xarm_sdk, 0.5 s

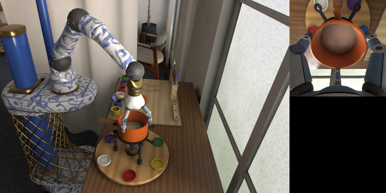R 489 -289 218, 0 0 -100, 50 87 0, 133, tips 0 -75 148, 66 37 146, -63 36 147. Base. Camera 555 -1045 840, -2 84 -54, 100 6 5
arm.set_servo_cartesian([489.0, -289.1, 217.6, -179.9, -0.2, 150.1])
arm.set_gripper_position(793)
arm.move_thumb(0.0, -74.5, 147.9)
arm.move_index(66.0, 37.0, 146.5)
arm.move_middle(-63.0, 36.1, 146.9)
base.move(0.0, 0.0, 0.0)

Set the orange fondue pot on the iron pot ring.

arm.set_servo_cartesian([488.4, -289.0, 213.6, -179.8, -0.3, 150.1])
arm.set_gripper_position(704)
arm.move_thumb(1.0, -37.5, 150.9)
arm.move_index(9.0, 4.0, 140.5)
arm.move_middle(-7.0, 5.1, 139.9)
